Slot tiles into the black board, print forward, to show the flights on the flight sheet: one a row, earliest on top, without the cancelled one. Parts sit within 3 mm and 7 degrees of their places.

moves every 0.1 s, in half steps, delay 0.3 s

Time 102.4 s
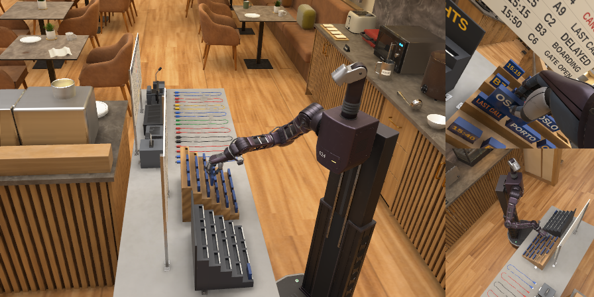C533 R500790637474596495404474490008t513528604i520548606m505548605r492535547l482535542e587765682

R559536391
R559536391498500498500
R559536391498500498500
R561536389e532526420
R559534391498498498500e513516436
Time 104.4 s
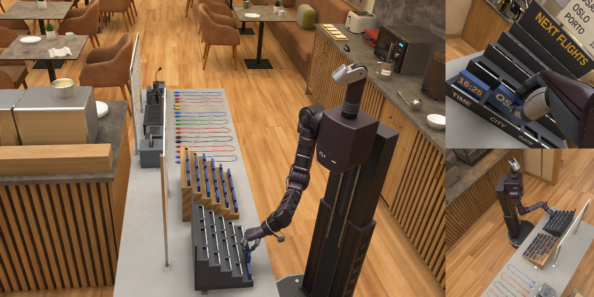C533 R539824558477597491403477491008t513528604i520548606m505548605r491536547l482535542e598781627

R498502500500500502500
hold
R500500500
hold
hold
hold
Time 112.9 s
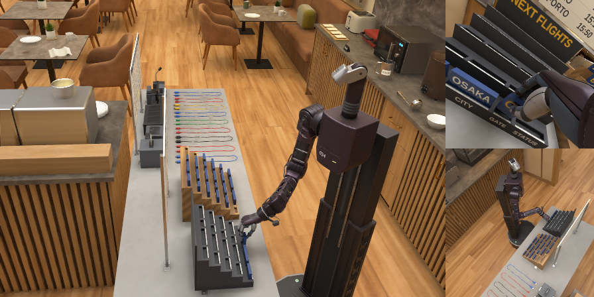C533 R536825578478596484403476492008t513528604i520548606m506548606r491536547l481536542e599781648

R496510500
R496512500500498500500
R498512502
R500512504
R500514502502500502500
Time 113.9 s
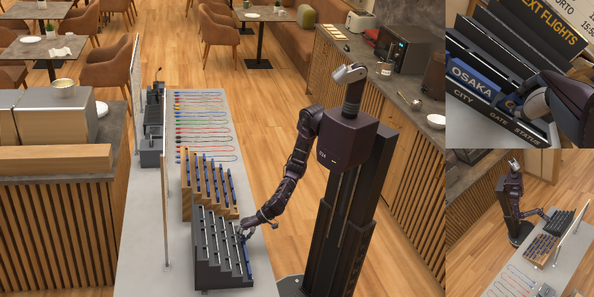C533 R536830578477597491404476488008t513528604i520549606m505548606r491536547l481536542e596781646

Rt500495500i500505500m500505500
Rt500494500i500507500m500507500r500500503l500499503
Rt500498500i500505500m500505500r500499503l500499502
Rr500498506l500499504
Rr500500504l501498505
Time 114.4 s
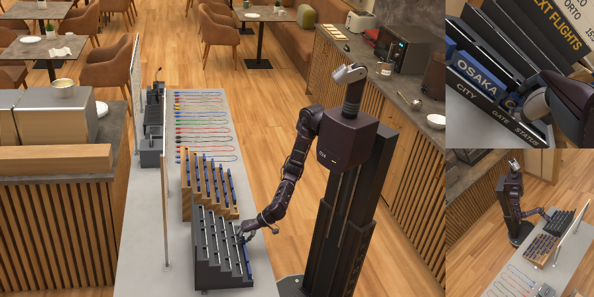C533 R536831578476597497404476487018t513523605i520554606m505553606r491536547l481535543e594781644

Rt500501500r500500503
Ri500499500r500500502
hold
Rr500500501l500500501
Rr500500501
hold
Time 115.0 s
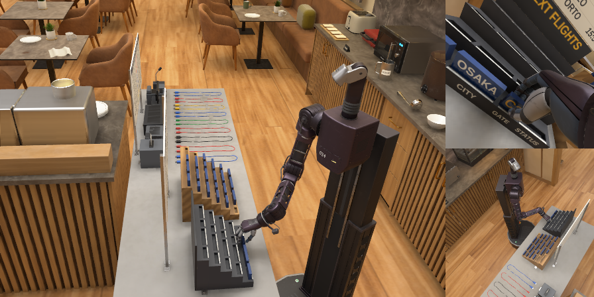C533 R536831578476597497404476487020t513523605i520555606m505556606r491534555l482533550e594781644

hold
R502500498
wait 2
R502478498
R502456500
R503440510
R501438524e520500522
R485440550e528498533
R463442572e517494546
R440444583
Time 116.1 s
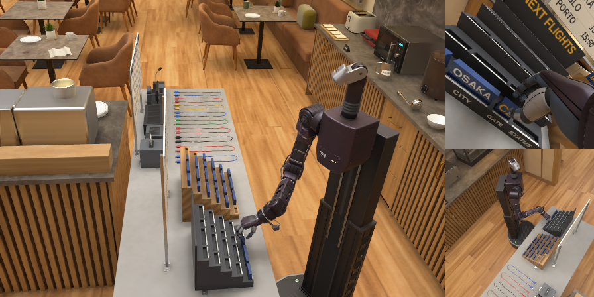C533 R536823579476597497404476487020t513523605i520555606m505556606r491534555l482533550e595781647

R426446582
R418446581500502502500
R418446579
R418444577500502504500e440462563
R418442577
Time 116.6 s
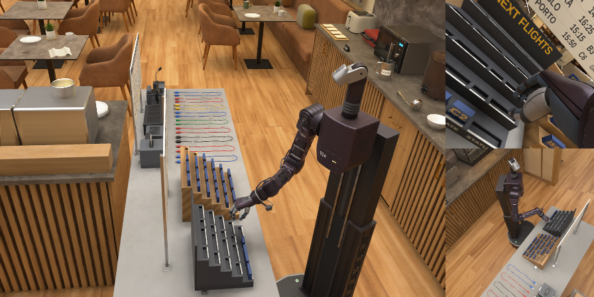C533 R524809596476597497404476487020t513523605i520555606m505556606r491534555l482533550e592777660

R418442579
R416442579500500502500
R418444579
R418444579500500504500
R418442579
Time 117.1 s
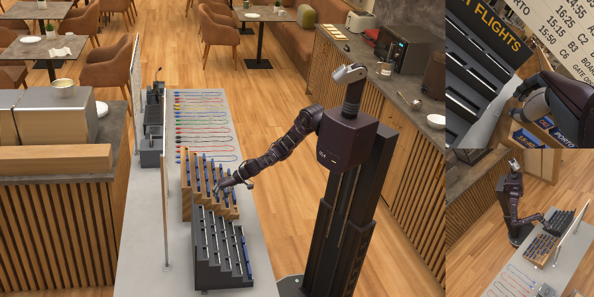C533 R505796615475597497404474488020t513523605i520555606m505556606r491534555l482533550e578767674

R422450581e461436546
R439480591500502502500e483444548
R462518599
R484546580
R495552549
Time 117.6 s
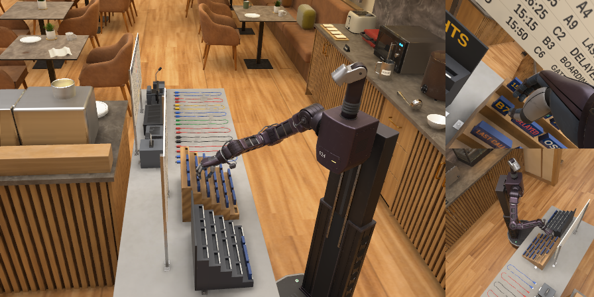C533 R485783635473596497405473488020t513523605i520555606m505556606r491534555l482533550e569753686

R500550518
R500542502
R502524498
R502510498
hold
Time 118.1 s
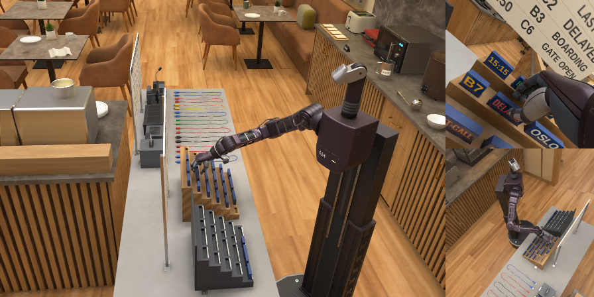C533 R481793649473596497405472489020t513523605i520555606m505556606r491534555l482533550e573753688

hold
hold
hold
hold
hold
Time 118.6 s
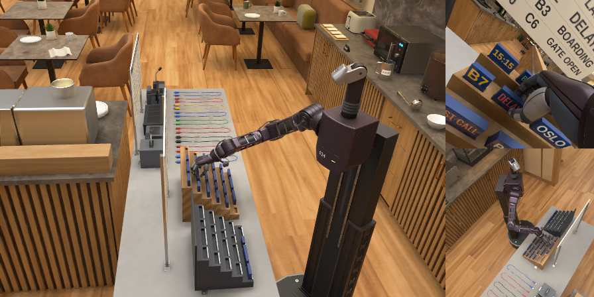C533 R481796649472596497405472489020t513523605i520555606m505556606r491534555l482533550e573754688

R502496498
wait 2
R500500498
hold
Rt500505500i500494500m500494500
hold
Rt500505500i500493500m500494500
Rt500505500i500493499m500494499
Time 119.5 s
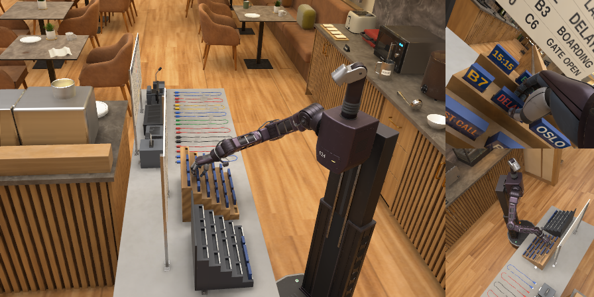C533 R481795649472596497405472489020t513523605i520555606m505556606r491534555l482533550e573754688

Rt499500500i499498499m500494499
Rt500502499i499497499m500498499
R502500498t500508498i499496499m500498499l501500499
Rt501513496i499495499m500497498r500500498l501500498
R502490498
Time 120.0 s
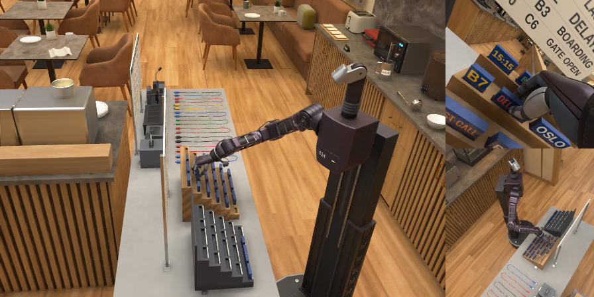C533 R481795649472596497405472489010t513526605i520548606m506548606r491534555l482533550e573754688

R502472498i499494498m499495498r500500498l501500498
R510454497t501510497r500500498l501500498
R529444493r500500498
R554454476
R577474452r500500498l500500498
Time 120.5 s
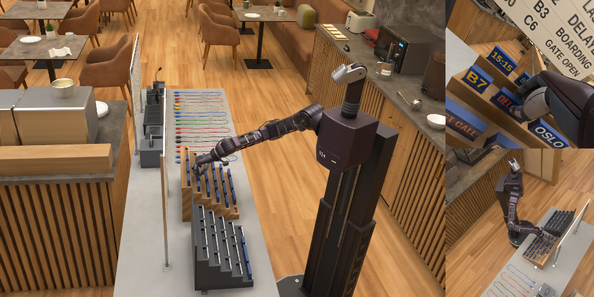C533 R481792649472596497405472489008t513528605i520548606m505549606r491534553l483533548e573752689

R587504432500500498500
R586530423498500498500
R578548419496500496500r500501498l500501498e542554461
R574556420496500496500e544554455
R572556420496500496500e545550453
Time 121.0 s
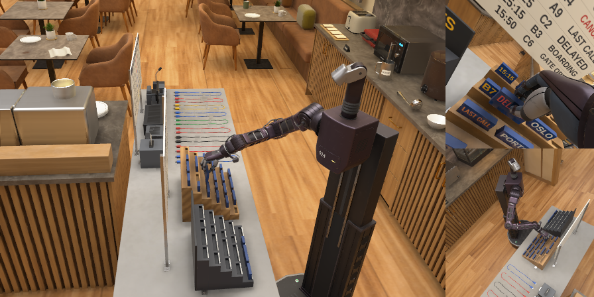C533 R496786640473596497404472489008t513527605i521548606m505548606r492534550l482533545e581757689

R574554420496498496500r500501498l500501499e551550448
R574552420494498497500e553546446
R574554422e556544444
R574554422496500496500e558538442
R574554422496500496500e560532439
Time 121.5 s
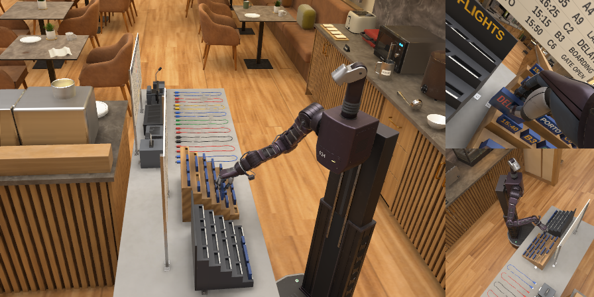C533 R514799621475597493404474490008t513527605i521548606m505548606r492535548l482534543e593770677

R568558422496500496500e558528438
R558568423e552524436
R541570435e529518447
R523568451e503510468
R509550473e489504487
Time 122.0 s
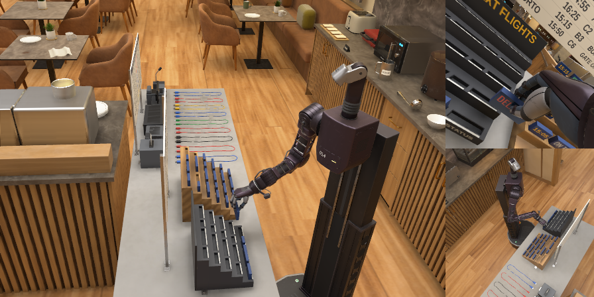C533 R531812603477597490403476491008t513527605i521548606m505548606r492536547l482534543e606778662

R503526490e490502497
hold
R502500498
hold
R500500498
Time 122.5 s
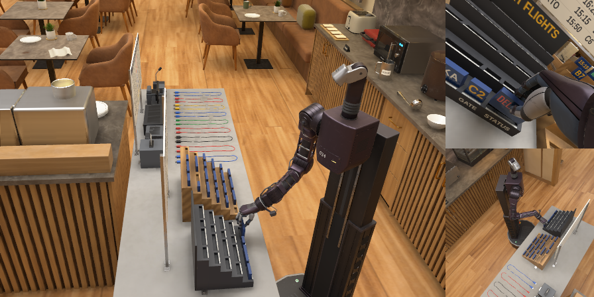C533 R535824595477597490403476491008t513527605i521548606m505548606r492536547l482534543e606779657

R496506500498500500500
R492510501496502500500
R494512503
R496512502
R500512504
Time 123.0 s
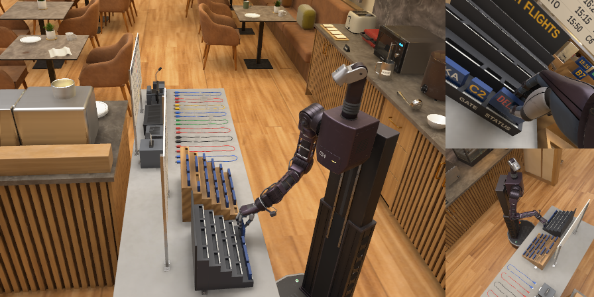C533 R534825595477597489403476491008t513527605i521548606m505548606r492536547l482534543e606779657

R500512502502500500500
R502516496510500501500
R501518488516500502500t501508498i499495499m500497499e486504481
R501514488514500503500t500503499i500498499m500499499e484504486
Rt500499500i500501500m500501500
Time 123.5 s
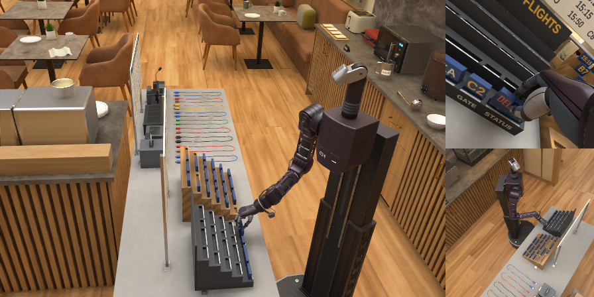C533 R534828596477597489403476492008t513527605i521548606m505548606r492536547l482534543e606779656

Rt500497500i500504500m500503500
Rt500495500i500506500m500505500
Rt500495500i499508500m500507500r500500503l500500502
Rt500498500i499505500m500505500r500499503l500499502
Rr500500504l500499505
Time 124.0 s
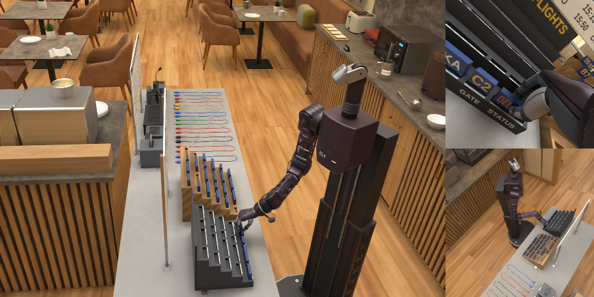C533 R534830595476597496403476490013t513525605i521550606m505550606r492536547l482534543e604780654

Rt500501500r500500503
Rt500501500r500500503
hold
Rr500500502l500500501
Rl500500501
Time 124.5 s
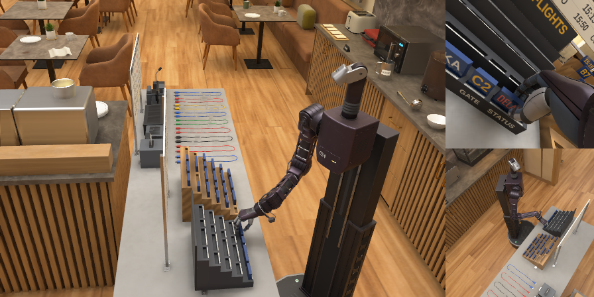C533 R534830595476597496403476490021t513522605i520556606m505556606r492535552l482533548e604780654

hold
Rr500499501l501500501
hold
R502502500
Rr500499501l500499501
hold
R500500498
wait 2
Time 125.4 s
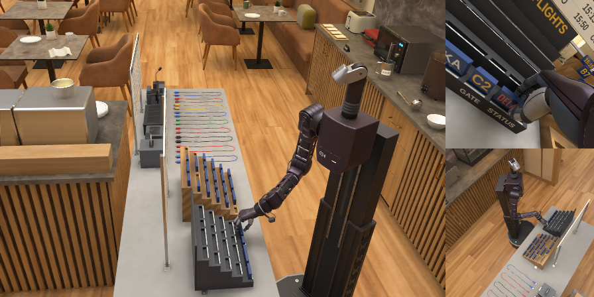C533 R534830595476597496403476490021t513523605i520556606m505556606r492533556l482532550e604780655

R502478498
R502456502
R509446513
R515452533
R515464567
R506478598e510462593
R496490615e503452604
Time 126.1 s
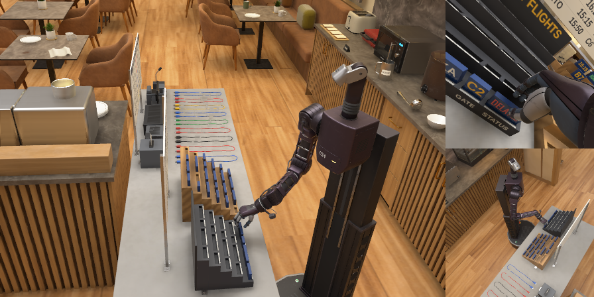C533 R535823597476597496403476490021t513523605i520556606m505556606r492533556l482532550e606779659

R486496618500500502500e501444600
R482496619e502440592
R482496617502500502500e501436584
R482496617e500434578
R482498617502500502500e501434570
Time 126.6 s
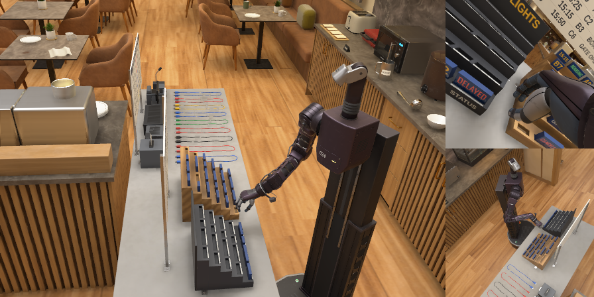C533 R534819621476597496404475490021t513523605i520556606m505556606r492533556l482532550e607768681

R480498619e505434562
R482496619e507438552
R480496619500500502500e507442544
R482498617e508448535
R480498617502500504500e505456528
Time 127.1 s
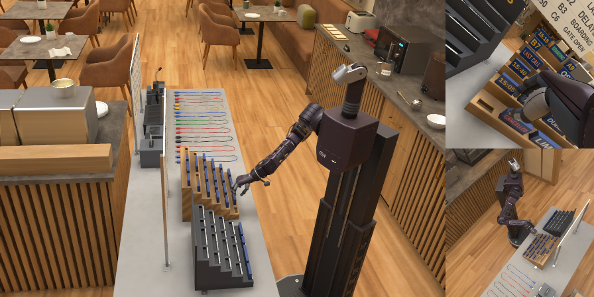C533 R530818649475597496404475489021t513523605i520556606m505556606r492533556l482532550e608752697

R482496617
R480496617
R480500617
R480516615
R479532607
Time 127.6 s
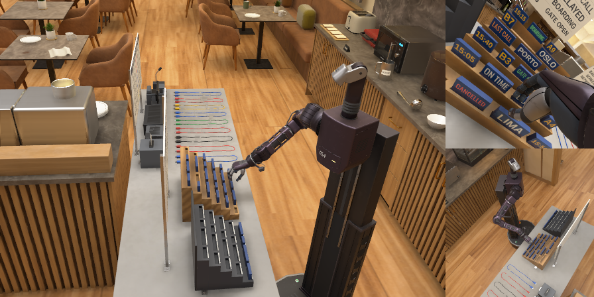C533 R526817678473596496404473489021t513523605i520556606m505556606r492533556l482532550e609741704

R484546578
R491552545
R498550516
R500540502
R500522496
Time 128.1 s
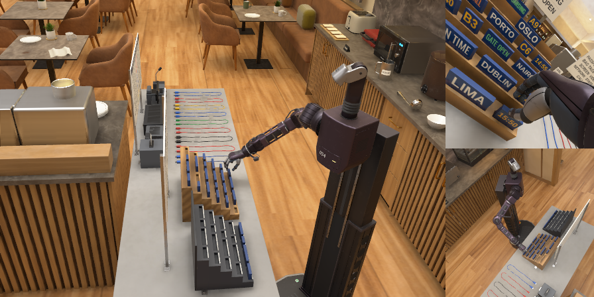C533 R521824702473596496404473489021t513523605i520556606m505556606r492533556l482532550e605746702

hold
hold
hold
hold
hold
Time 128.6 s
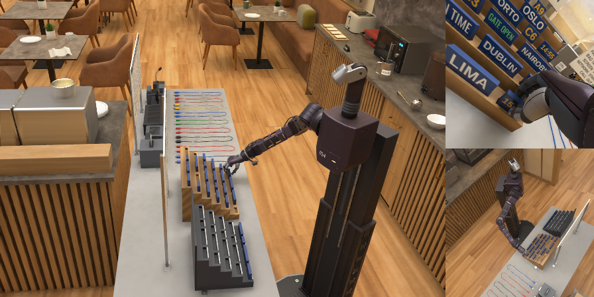C533 R521831704473596497404473489021t513523605i520556606m505556606r492533556l482532550e604751698

hold
R498498496
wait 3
Rt500506500i500493500m500494500
hold
Rt500506499i500492499m500494499
Rt500506499i500492499m500494499
